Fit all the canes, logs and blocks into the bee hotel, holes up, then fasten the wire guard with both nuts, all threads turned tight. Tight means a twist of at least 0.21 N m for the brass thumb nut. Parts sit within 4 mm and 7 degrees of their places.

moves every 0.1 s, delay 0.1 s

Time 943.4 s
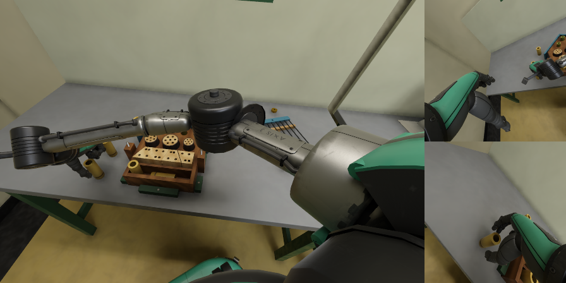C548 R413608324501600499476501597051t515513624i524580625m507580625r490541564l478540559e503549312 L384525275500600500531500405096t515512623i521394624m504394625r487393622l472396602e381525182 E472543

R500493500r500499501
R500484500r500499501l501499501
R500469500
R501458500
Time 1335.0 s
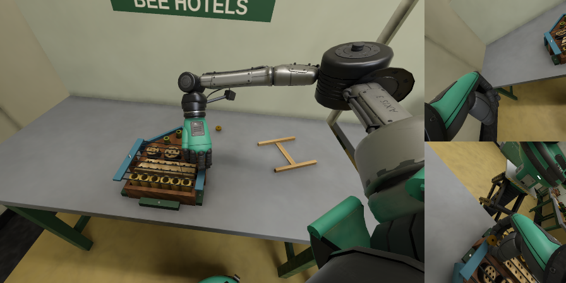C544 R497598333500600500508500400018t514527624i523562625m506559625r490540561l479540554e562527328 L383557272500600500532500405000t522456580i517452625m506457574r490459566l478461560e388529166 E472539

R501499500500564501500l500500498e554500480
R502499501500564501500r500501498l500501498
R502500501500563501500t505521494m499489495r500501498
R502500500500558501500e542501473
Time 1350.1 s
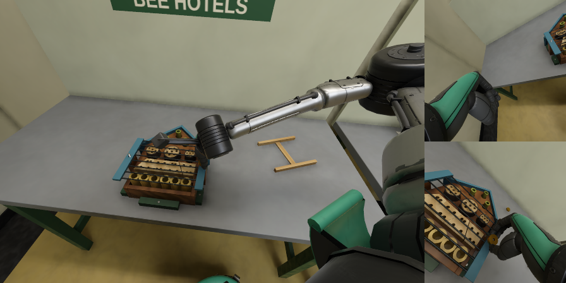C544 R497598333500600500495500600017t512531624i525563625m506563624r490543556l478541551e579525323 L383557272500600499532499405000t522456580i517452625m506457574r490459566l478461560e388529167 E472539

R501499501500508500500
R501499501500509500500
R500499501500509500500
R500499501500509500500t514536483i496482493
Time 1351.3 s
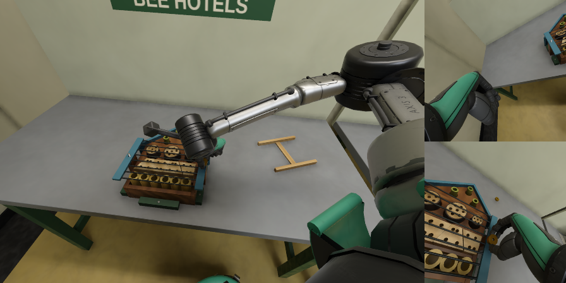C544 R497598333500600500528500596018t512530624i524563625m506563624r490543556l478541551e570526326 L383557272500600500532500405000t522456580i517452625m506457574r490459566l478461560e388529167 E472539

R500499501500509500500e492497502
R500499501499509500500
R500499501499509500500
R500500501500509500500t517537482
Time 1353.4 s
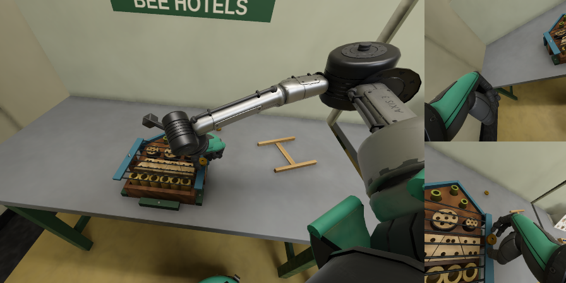C544 R497598334500600500551500586037t514520624i525574625m505571624r490542559l479539554e564527328 L383557272500600500532500405000t522456580i517452625m506457574r490459566l478461560e388530167 E472539

R501492499m501501501r500498504l500501503
R501483499500499499500l500500504
R501473499500498499500r500500502l500500503
R500468499r500500502e506480497
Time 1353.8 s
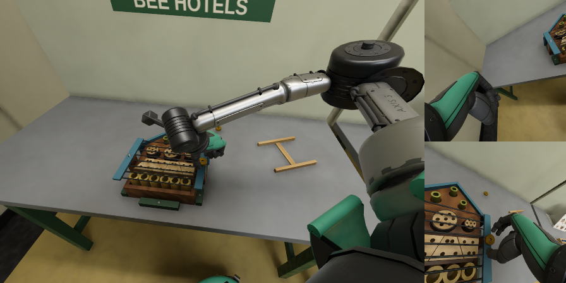C544 R497595334501600500551499586038t515520625i524573625m506573625r490540564l478539558e565526328 L383557272500600500532500405000t522456580i517452625m506457574r490459566l478461560e388530167 E472539

R501472499e502477496
R500481499e501482498
R500491500e500492498
hold
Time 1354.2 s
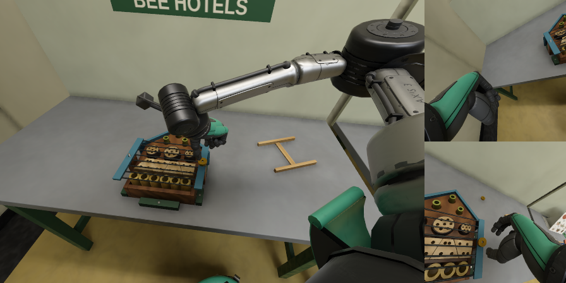C544 R498584333501600500549499587038t515520625i524573625m506573625r490540566l478539559e566519326 L383557272500600500532500405000t522456580i517452625m506457574r490459566l478461560e388530167 E472539

hold
hold
B501501500
B506508500
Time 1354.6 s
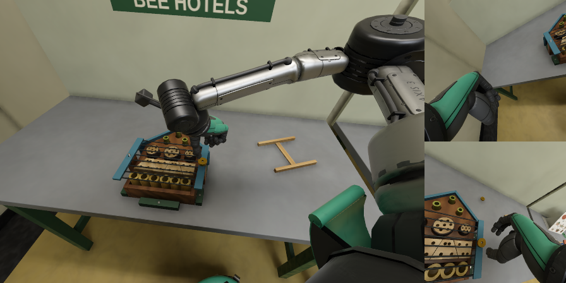C544 R498583334501600500549499587038t515520625i524573625m506573625r490540566l478539559e566518326 L383557272500600500532500405000t522456580i517452625m506457574r490459566l478461560e388530166 E472539

B515520499
B524533498
B529539497
B528538497
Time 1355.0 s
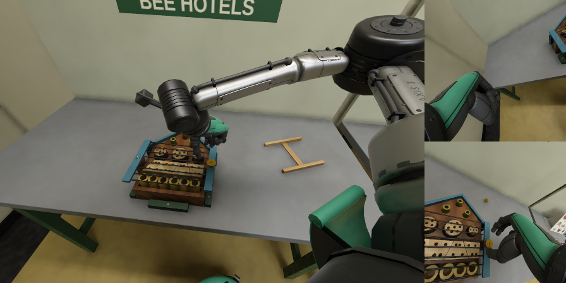C544 R497583334501600500549500587038t515520625i524573625m506573625r490540566l478539559e567518326 L382556272500600500532500405000t522456580i517452625m506457574r490459566l478461560e389530166 E472539

B522529498
B511515499
hold
hold
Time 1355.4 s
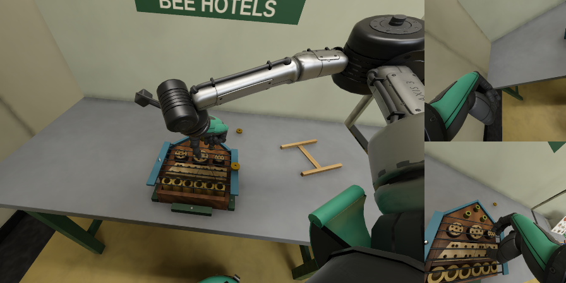C544 R498584333502600500549499587038t515520625i524573625m506573625r490540566l478539559e568518326 L383558272501600499532499405000t522456580i517452625m506457574r490459566l478461560e390529166 E472539

hold
hold
hold
hold
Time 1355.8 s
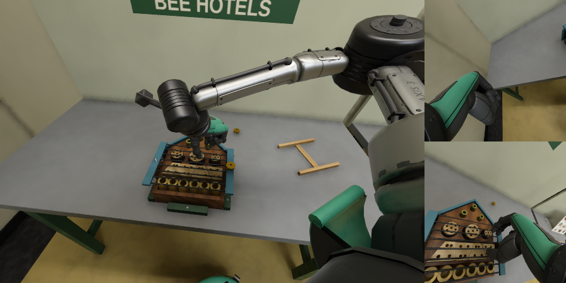C544 R497584334501600500549499587038t515520625i524573625m506573625r490540566l478539559e566518326 L383557272500600500532500405000t522456580i517452625m506457574r490459566l478461560e388530167 E472539

hold
hold
hold
hold
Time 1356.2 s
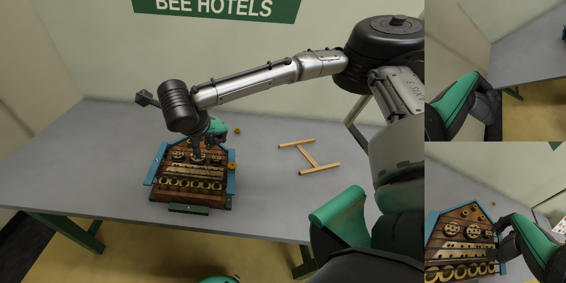C544 R497583334501600500549499587038t515520625i524573625m506573625r490540566l478539559e566518326 L383557272500600500532500405000t522456580i517452625m506457574r490459566l478461560e387530167 E472539

R503500507500497500500t500498500i500502500m500502500
R508501516500493500500
R518503530500486500500m500502500
R525504542500480500500
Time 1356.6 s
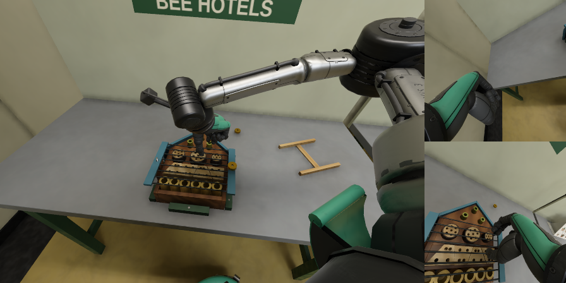C544 R500584338501600500544500590041t515519625i524575625m506575625r490540566l478539559e570518325 L383557272500600500532500405000t522456580i517452625m506457574r490459566l478461560e388530167 E472539

R529504549500474500500
R529504551501471500500
R528504549501470501500
R526504547501469501500
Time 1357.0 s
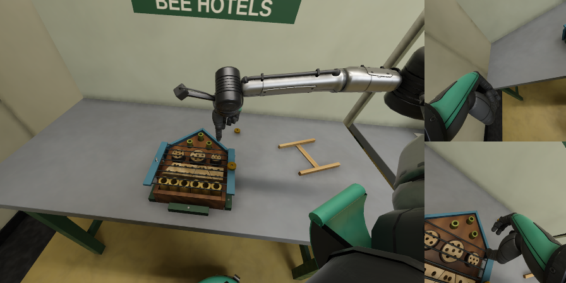C544 R510586357501600500509500600042t515518625i524575625m506575625r490540566l478539559e589524317 L383557272500600500532500405000t522456580i517452625m506457574r490459566l478461560e388530166 E472539

R526504546501469501500
R526504546500469500500
R526504546500470500500e510502492
R526505547501470501500e501499499
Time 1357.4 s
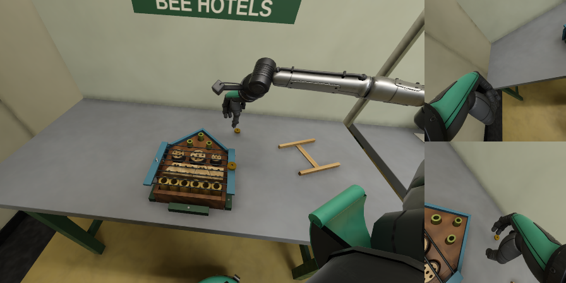C544 R521588376502600499466502594042t515518625i524575625m506575625r490540566l478539559e600529308 L383557272500600500532500405000t522456580i517452625m506457574r490459566l478461560e388530167 E472539

R526507547501470502500
R525511547501471501500
R520524539501474501500
R514540528501476501500
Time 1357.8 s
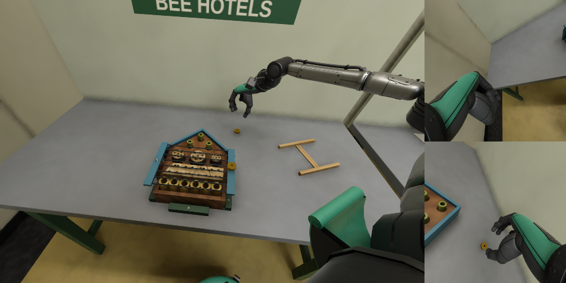C544 R531592395501600499431501573042t515518625i524575625m506575625r490540566l478539559e598529310 L383557272500600500532500405000t522456580i517452625m506457574r490459566l478461560e388530167 E472539

R508548515501483501500
R503544506
R500530500
R500517499
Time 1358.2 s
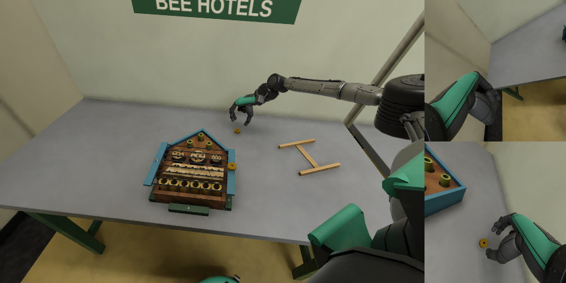C544 R534610400500600499419500558042t515518625i524575625m506575625r490540566l478539559e590534317 L383557272500600500532500405000t522456580i517452625m506457574r490459566l478461560e388530166 E472539

R499508499
R500505500
R500502500
hold
